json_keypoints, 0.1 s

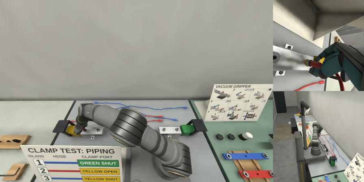R 230 504 91, 34 20 -92, -79 59 -16, 13, tips 13 22 104, 13 58 105, 6 37 58. Base. Camera 17 159 700, 66 0 -75, -1 -100 0
{"arm": {"points": [189.5, 480.2, 201.3, 242.9, 494.6, 93.5, 216.9, 514.1, 88.3], "thumb": [13.2, 21.8, 104.1], "index": [12.9, 57.9, 104.9], "middle": [5.5, 36.8, 58.0]}, "base": [0.0, 0.0, 0.000]}

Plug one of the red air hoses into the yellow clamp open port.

{"arm": {"points": [189.2, 480.7, 200.7, 243.9, 494.1, 93.2, 215.5, 515.2, 87.4], "thumb": [13.7, 19.2, 104.7], "index": [12.9, 59.1, 104.9], "middle": [4.5, 36.9, 63.0]}, "base": [-0.1, 0.0, 0.000]}
